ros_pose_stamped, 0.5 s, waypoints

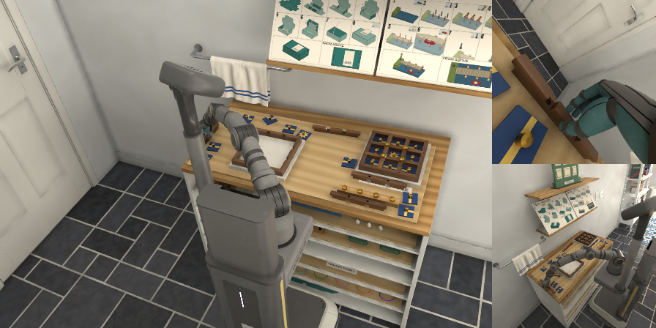R 464 511 39, 23 -1 -97, 2 100 0, 17, tips 13 25 105, 18 53 106, 4 55 105. Base. Camera -837 -463 1341, 63 38 -68, 43 -90 -11
pose: {position: {x: 0.4639, y: 0.5113, z: 0.0387}, orientation: {x: 0.008, y: 0.994, z: -0.003, w: 0.113}}
gripper: {position: 0.0167}
thumb: {thumb_x: 0.0130, thumb_y: 0.0250, thumb_z: 0.1051}
index: {index_x: 0.0179, index_y: 0.0534, index_z: 0.1058}
middle: {middle_x: 0.0037, middle_y: 0.0552, middle_z: 0.1053}
base: {forward: 0.0000, left: 0.0000, turn_left: 0.000}

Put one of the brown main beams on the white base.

pose: {position: {x: 0.4638, y: 0.5122, z: 0.0289}, orientation: {x: 0.008, y: 0.994, z: -0.002, w: 0.113}}
gripper: {position: 0.0000}
thumb: {thumb_x: 0.0126, thumb_y: 0.0326, thumb_z: 0.1037}
index: {index_x: 0.0171, index_y: 0.0459, index_z: 0.1044}
middle: {middle_x: 0.0036, middle_y: 0.0516, middle_z: 0.1047}
